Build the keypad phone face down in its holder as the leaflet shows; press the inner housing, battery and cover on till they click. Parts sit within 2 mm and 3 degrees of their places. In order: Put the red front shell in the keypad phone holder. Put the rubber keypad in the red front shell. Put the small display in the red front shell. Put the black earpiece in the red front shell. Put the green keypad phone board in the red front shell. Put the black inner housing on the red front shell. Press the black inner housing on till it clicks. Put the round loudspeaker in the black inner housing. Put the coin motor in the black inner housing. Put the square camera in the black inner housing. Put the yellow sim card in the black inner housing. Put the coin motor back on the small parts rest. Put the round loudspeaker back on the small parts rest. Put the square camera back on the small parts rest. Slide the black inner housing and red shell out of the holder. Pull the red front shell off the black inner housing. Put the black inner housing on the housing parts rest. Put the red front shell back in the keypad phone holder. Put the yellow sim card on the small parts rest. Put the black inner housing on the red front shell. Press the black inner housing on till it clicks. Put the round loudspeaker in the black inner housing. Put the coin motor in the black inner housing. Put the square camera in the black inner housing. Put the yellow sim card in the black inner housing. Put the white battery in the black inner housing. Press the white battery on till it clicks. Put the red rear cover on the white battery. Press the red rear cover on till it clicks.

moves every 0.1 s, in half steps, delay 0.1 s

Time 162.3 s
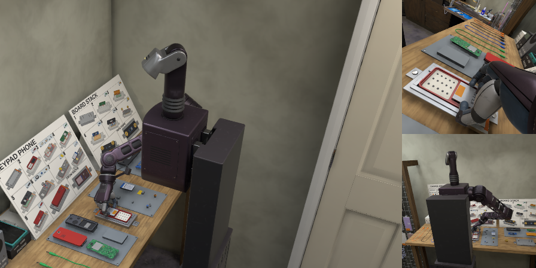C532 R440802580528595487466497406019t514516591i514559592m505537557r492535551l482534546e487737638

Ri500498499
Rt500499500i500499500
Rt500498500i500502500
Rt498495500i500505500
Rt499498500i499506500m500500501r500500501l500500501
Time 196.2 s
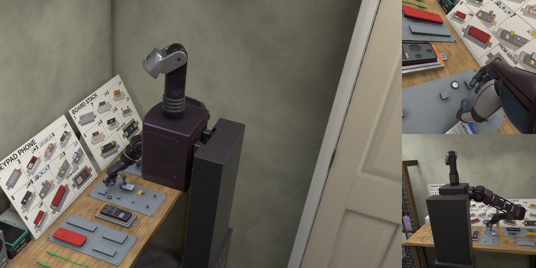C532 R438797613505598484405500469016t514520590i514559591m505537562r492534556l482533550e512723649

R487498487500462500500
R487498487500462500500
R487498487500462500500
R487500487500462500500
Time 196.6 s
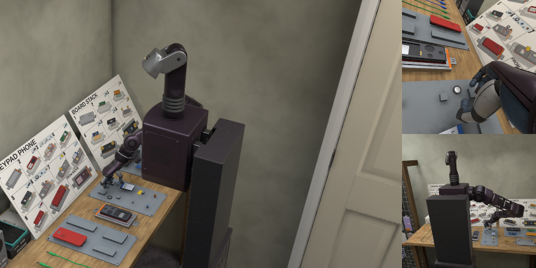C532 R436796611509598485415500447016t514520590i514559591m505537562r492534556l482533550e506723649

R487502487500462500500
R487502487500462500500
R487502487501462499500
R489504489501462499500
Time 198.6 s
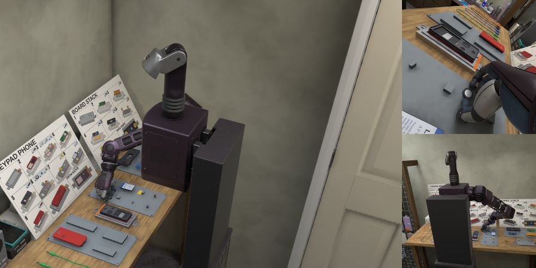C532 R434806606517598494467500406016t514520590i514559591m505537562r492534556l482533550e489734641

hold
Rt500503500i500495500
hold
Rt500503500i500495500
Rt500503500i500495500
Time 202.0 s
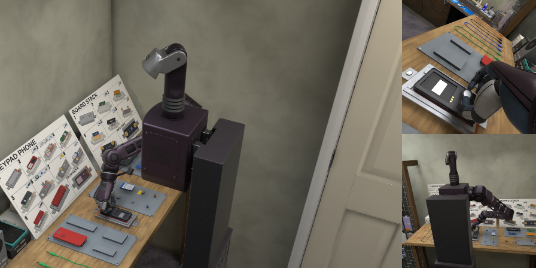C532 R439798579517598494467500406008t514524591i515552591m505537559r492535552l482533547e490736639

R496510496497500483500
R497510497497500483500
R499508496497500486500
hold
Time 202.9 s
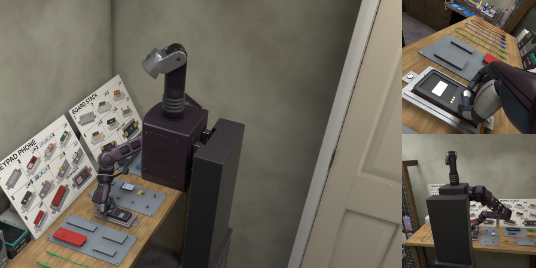C532 R439800578528596491467501406007t514524590i515552592m505537559r492535552l482533547e486738636

Rt500496500i500504500
Rt500498500i499505500m500500501r500500501l500500501
Rm500500502r500500502
Rm500500503r500499502l500500501
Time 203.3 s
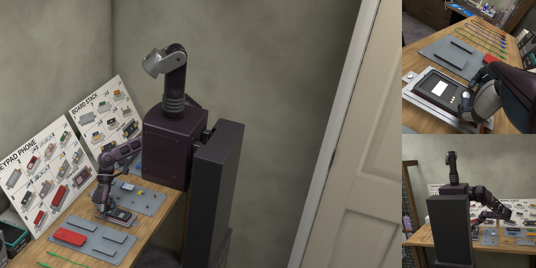C532 R439800578528596491467501406012t514521590i515556592m505537559r492535552l482533548e486738636

Rr500500502l500500501
Rl501500501
Rm500500501r500500501
Rl500500501
R503492500t501503499i501497499l500500501
R507480501t501511496i502490496m500500498r500500499l500500499
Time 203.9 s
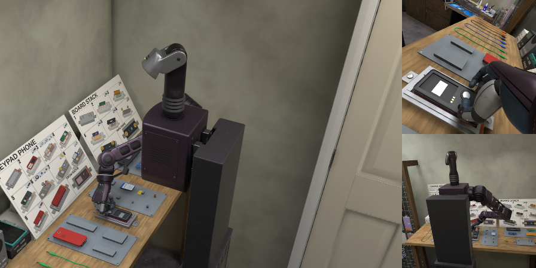C532 R439800578528596491467501406013t514522591i514557592m505537562r492534555l482533549e486738636

R524478513500500503500t501505498i501495498m500500499r499500500l501500500
R552488527501500507500t501511496i501490496m500500498r500500498l500500498
R575496539503500509500t500495503i499505503m500500502r500500501l500500501
R587498546503500509500i499506503m500500502
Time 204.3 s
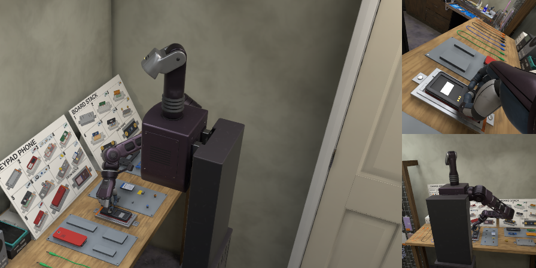C532 R444796582526596492467501406000t515530588i516549589m506537561r491534554l482533549e492734641

R589500547503500509500t499493503
R586500545501500507500
R570500537501500507500t500499500
R552504527
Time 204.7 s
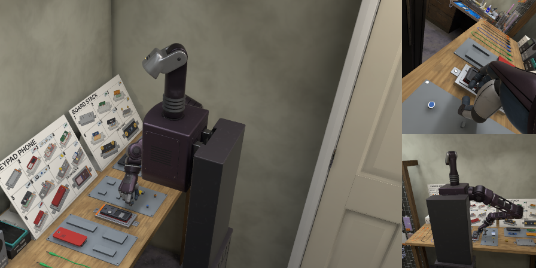C532 R463796592519598494467501406008t514525591i515555591m506537563r492534555l482533550e509724649

R530506516500500503500
R511502506
hold
hold
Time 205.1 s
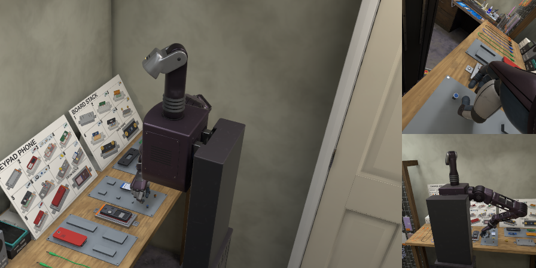C532 R470797596516599494467500406009t515524591i515555591m506537563r492534555l482533550e515718651

R506510494
R514520492
R514526492
R509526494
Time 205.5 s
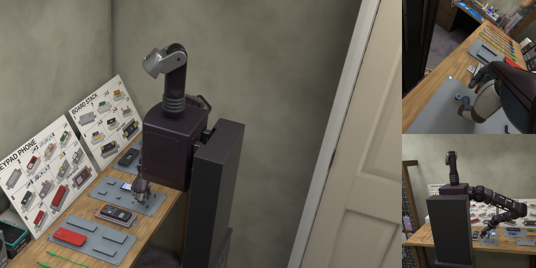C532 R472799596516598494467500406009t515524591i515555591m506537563r492534555l482533550e515719650

R501522496
R500516497
hold
hold
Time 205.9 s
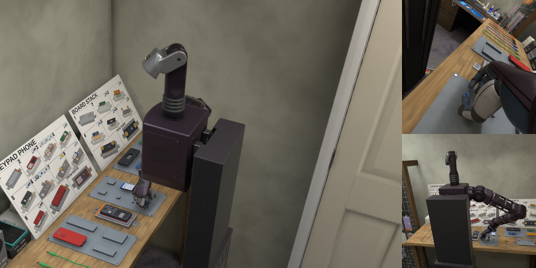C532 R473804595516598494467500406009t515524591i515555591m506537563r492534555l482533550e515722649

hold
Rt500505500i501495500
R499500499
Ri500495500
Ri500495500
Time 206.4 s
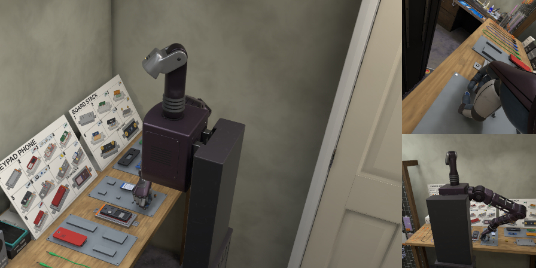C532 R473804595516598494467500406004t515528591i515551592m506537563r492534555l482533550e515722649

Ri500495500
Rt500502500i501495500
Rt500499500i500499500
Rt500501498i500498498m500500499r500500499l500500499
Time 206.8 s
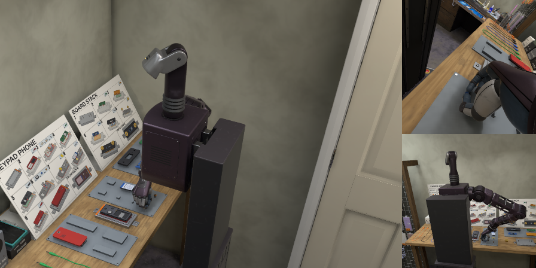C532 R473804595516598494467500406000t515529591i515547592m506537563r492534555l482533550e515722649

Rm500500497r500500498l500500498
Rt500504499i500497499r500500497
Rm500500497l501500498
Rt500503499
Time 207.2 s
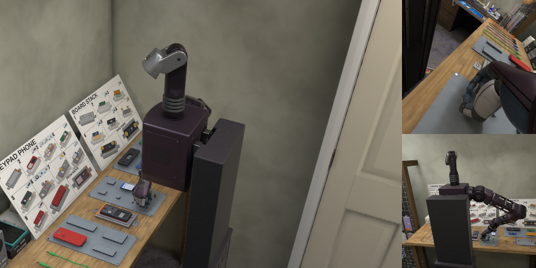C532 R473804595516598494467500406001t515528590i516546592m506537560r492534553l482533548e515722649

hold
R500496497
R500488497
R493480496
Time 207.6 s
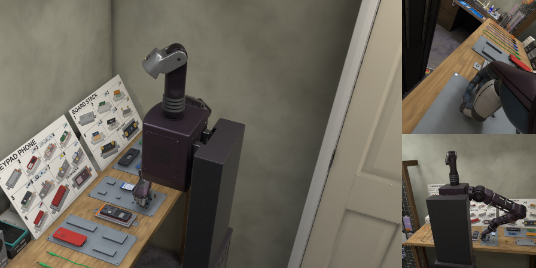C532 R473803595516598494467500406000t514528591i515546592m506537558r492534552l482533547e515721649

R480474491
R466478488
R453484484e469514497
R448492481
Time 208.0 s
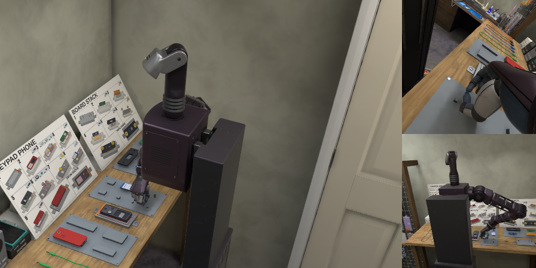C532 R469799594516598494467500406000t514528591i515546592m506537558r492534552l482533547e514721649

R448494478
R446494480
R446496480
R448496478
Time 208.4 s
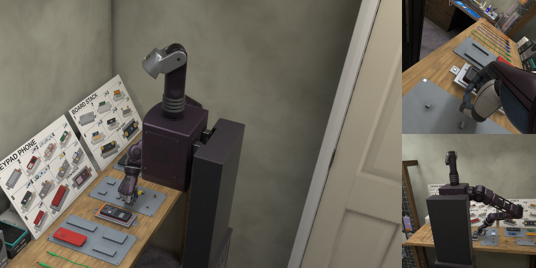C532 R458797590516598494467500406000t514528591i515546592m506537558r492534552l482533547e506726647

R449496480
R448496481
R448496481
R458498483
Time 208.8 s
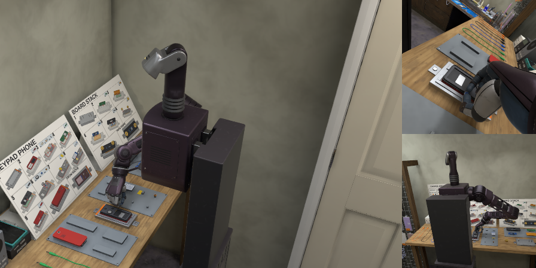C532 R447797586517598494467500406000t514528591i515546592m506537558r492534552l482533547e497731644

R472504488
R487506493
hold
R499500499
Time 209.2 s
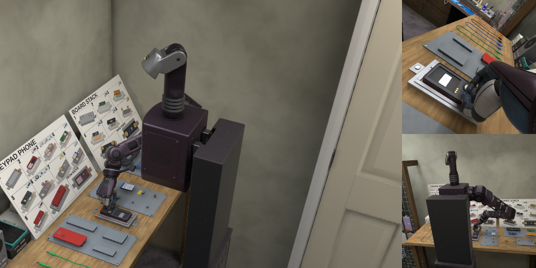C532 R440797584517598494467500406000t514528591i515546592m506537558r492534552l482533547e492734641

hold
hold
R500506497499500501500
R500512497496500501500
R501512499496500499500
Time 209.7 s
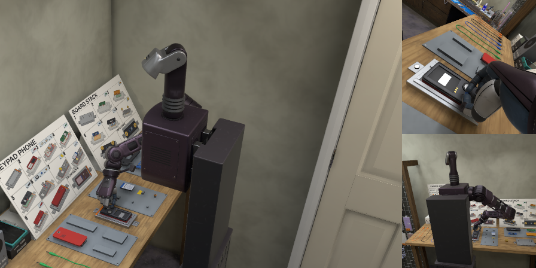C532 R440798584516598494467499406000t514529591i515546592m506537558r492534552l482533547e492734641

R501510499496500499500
hold
hold
hold
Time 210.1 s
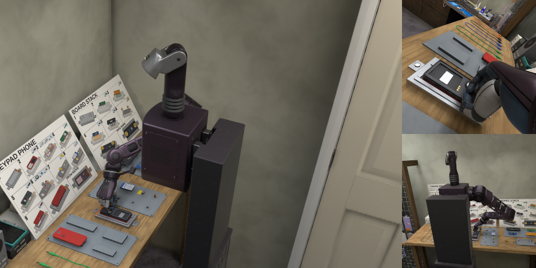C532 R440800584516598490467496406000t514528591i515546592m506537558r492534552l482533547e492735640

Rt500501500i500499499
Rt500499500i500499500
Rt500498500i500502500
Rt500496500i499505500
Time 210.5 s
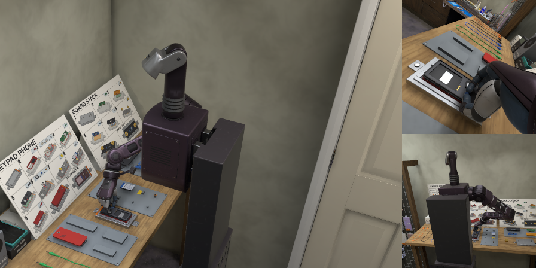C532 R440800584516598491467496406001t514528591i515546592m506537558r492534552l482533547e492735640

Rt500498500i499507500m500500501r500500501l500500501
Rm500500502r500500502
Rl500500501
Rm500500503r500500502l500500502
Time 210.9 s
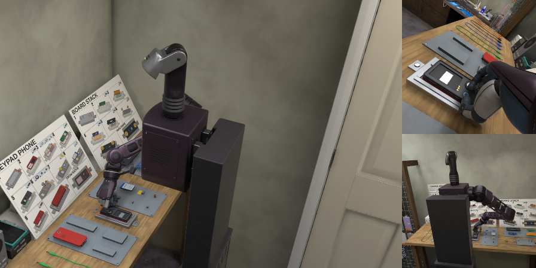C532 R440800584516598491467497406007t514526591i515553592m506537561r492534554l482533549e492735640

hold
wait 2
R504486501t500499500i500501499
R511474509
R532480527501502499500
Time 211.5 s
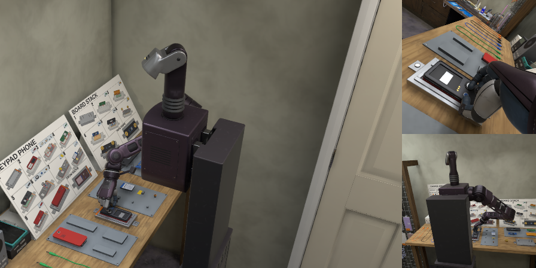C532 R441798584516598491467497406007t514525591i515554592m506537562r492534555l482533550e494734642

R555492544501504496500
R569498556501504496500
R576500560503504497500
R577500561503504497500
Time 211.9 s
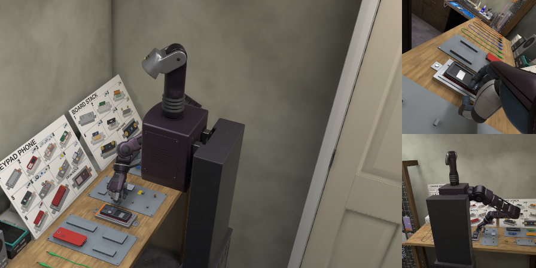C532 R453796594518598491464498407008t514525591i515554591m506537562r492534555l482533550e506725648

R576500563501504496500
R573500560501504496500
R566500556501502496500
R551502543503502497500
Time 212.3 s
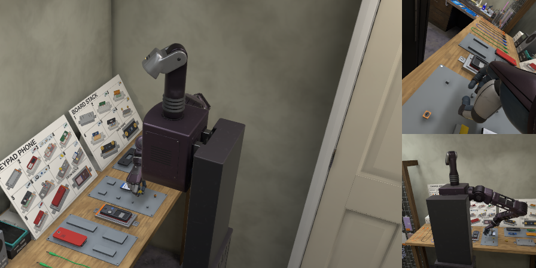C532 R469796608520598492461500408008t514525591i515554591m506537562r492534555l482533550e517713653

R534506526
R517504511
R504500504500500497500
hold
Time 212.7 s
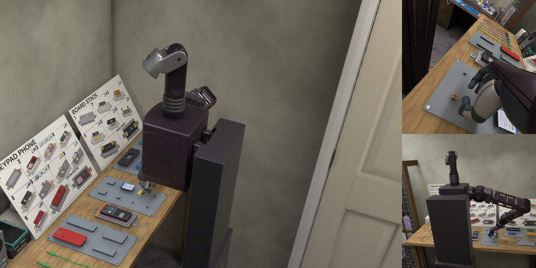C532 R476797613520598493461502408008t514525591i515554591m506537562r492534555l482533550e519710653

hold
R507510493
R514520489
R514526492
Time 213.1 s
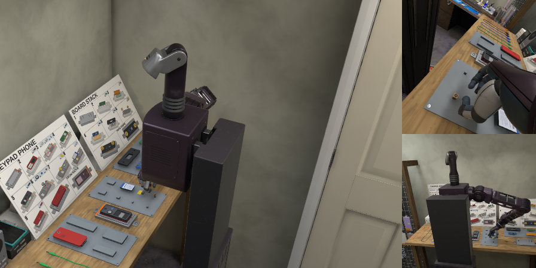C532 R477798613521597493461502408008t514525591i515554591m506537562r492534555l482533550e520711653

R509526494
R501520496
R500514497
R499508499
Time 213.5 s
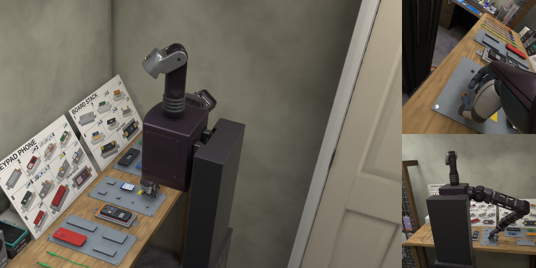C532 R479803612521597493460502408008t514525591i515554591m506537562r492534555l482533550e519713652

hold
hold
hold
Rt500505500i500495501
hold
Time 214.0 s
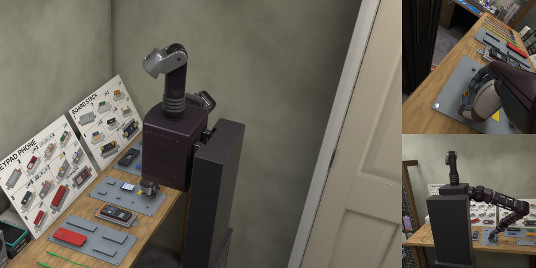C532 R479804612521597493460502408008t514525591i515554591m506537562r492534555l482533550e519714652

Ri500495500
Ri501494500
Rt500502500i501494500
Rt500502500i501494499
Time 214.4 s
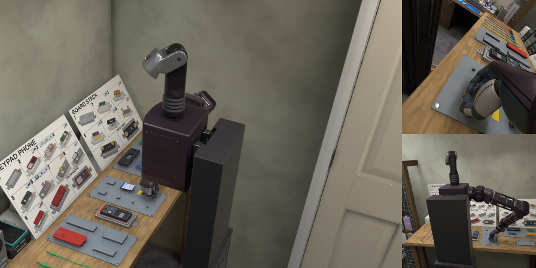C532 R478804612521597493460502408000t514529591i516547593m506537562r492534555l482533550e519714652

Rt500500499i500498498m500500499
Rm500500498r500500498l500500498
Rm500500497
Rt501503499i501497499r500500498
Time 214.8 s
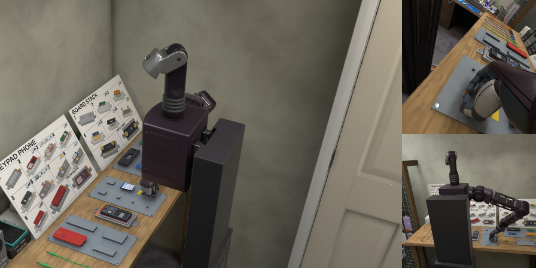C532 R479804612521597493460502408000t514528591i516546592m506537560r492534554l482533548e519714652

hold
hold
R500490497
R499482496m500500499r500501499l500501499
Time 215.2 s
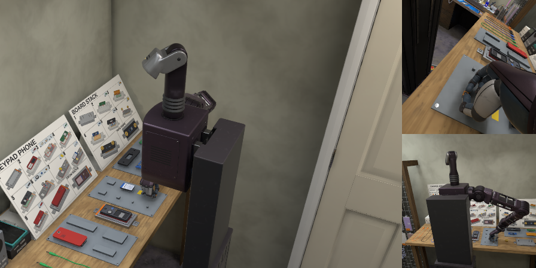C532 R479804612521597493461502408000t515529591i516546592m506537559r492534553l482533548e519714652

R489478491
R475476483
R458482474
R448490467499502499500
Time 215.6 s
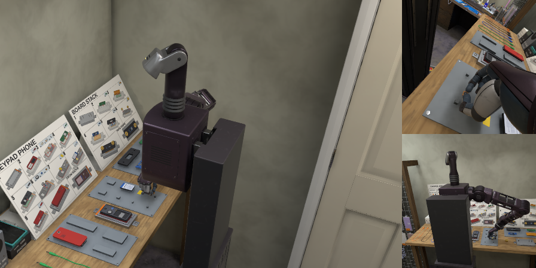C532 R474799609521597493461502408000t515529591i516546592m506537558r492535552l482534547e518714652

R445494464
R445496461e460532491
R445498461
R444496463
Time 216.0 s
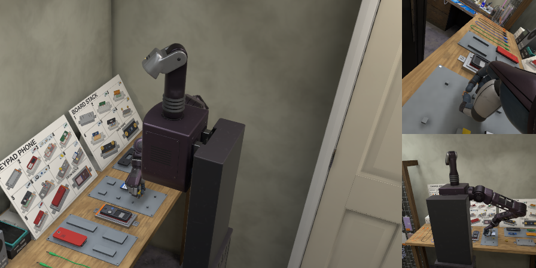C532 R462798601522597492460502408000t515529591i516546592m506537558r492535552l482534547e510721650

R447496463500500497500
R447498463
R447498463
R447496463
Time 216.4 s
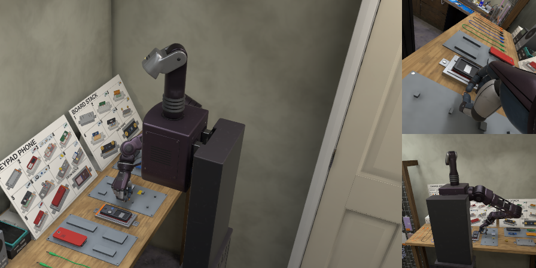C532 R452797595524597492460502408000t515529591i516546592m506537558r492535552l482534547e503727647

R445496461500500500500
R445496464
R448496464
R451498467500500500500
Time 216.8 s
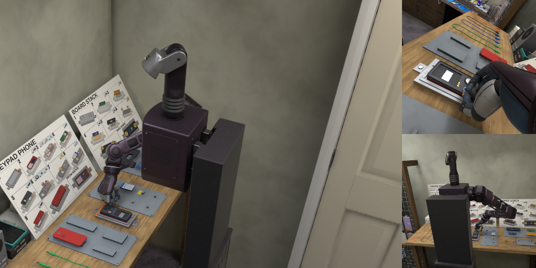C532 R440797587524597492460502408000t515529591i516546592m506537558r492535552l482534547e493732642

R465502476
R479506484500500500500
R492506491
hold
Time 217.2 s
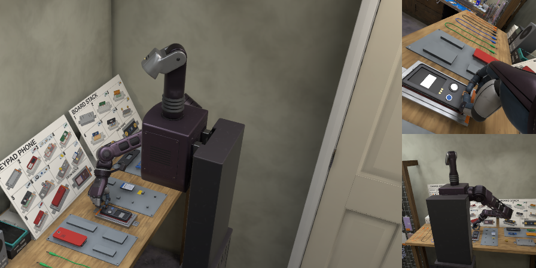C532 R433798583525597492460502408000t515529591i516546592m506537558r492535552l482534547e485736638

hold
hold
R499506499493500490500
R497512500489500480500
R496514499487502479500
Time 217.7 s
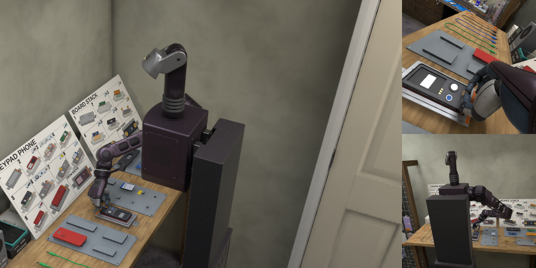C532 R433799583529595488460501408000t515529591i516546592m506537558r492535552l482534547e483737636

R496512499489502483500
R499506499494500491500
hold
hold
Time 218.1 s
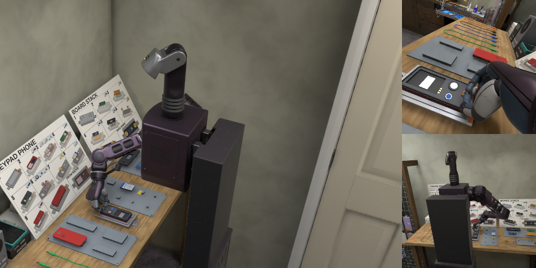C532 R433800583538591482459499409000t515529591i516546592m506537558r492535552l482534547e481738634

hold
R500500497
R501502499
hold
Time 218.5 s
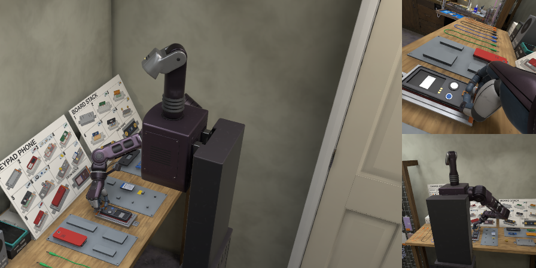C532 R433801583538591483460499409000t515529591i516546592m506537558r492535552l482534547e481738634

hold
hold
Rt500501499i500499499
Rt500500501i500499500
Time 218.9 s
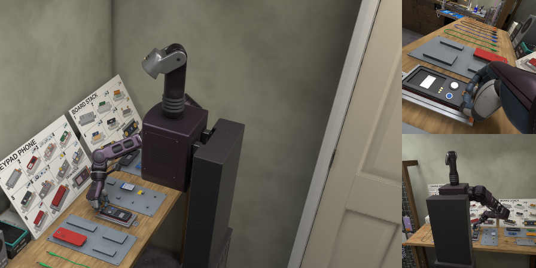C532 R433801583538591483460499409000t515529591i516546592m506537558r492535552l482534547e481738634

Rt500498500i500502500
R500500497t500495500i500505500
Rt500494501i500505500
Rt500496500
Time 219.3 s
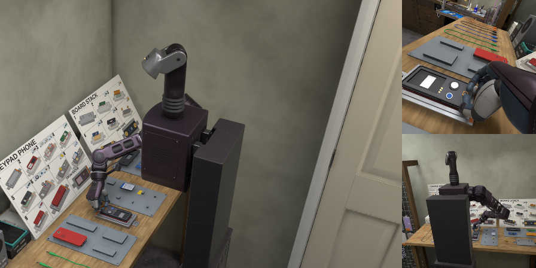C532 R433801583538591483460499409005t515525591i516550592m506537558r492535552l482534547e481738634

Rt500497500
Rt500497500
Rt500499500
hold
Ri500501500
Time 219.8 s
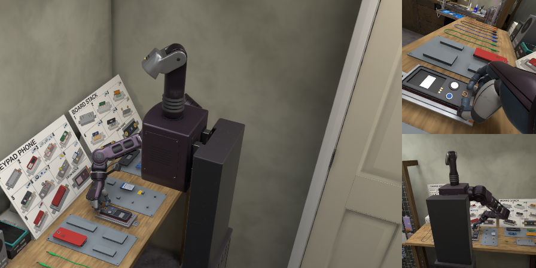C532 R433801583538591483460499409008t515523591i516551592m506537558r492535552l482534547e481738634

hold
hold
R504484501t498491501i498511499m500500502r500500501l500500501
R510472510501500501500m500500503r500500502l500499502
R525476531503498509500t499496500r500499502
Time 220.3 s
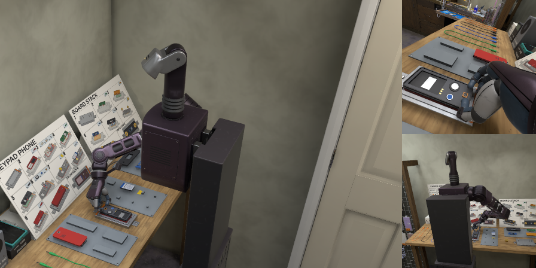C532 R434798584538591483460500409019t514516591i515560592m506537560r492535553l482534548e482737636

R545488554506496514500m499500502r500500502l501499502
R556496571507494518500r500500501
R560498578508494520500m500500501r500500501
R562498580508496520500
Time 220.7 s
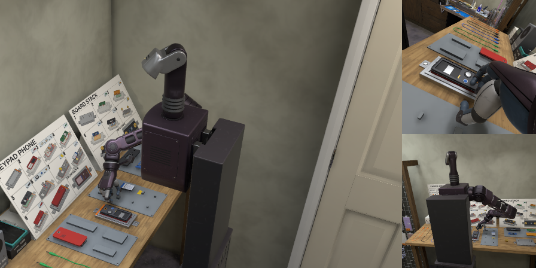C532 R443796596528595488463499407020t513517591i514562591m505537562r492534555l482533550e492732643

R563500578508496520500
R559502574507494518500
R553506568506494517500e551448523
R538514550506496514500
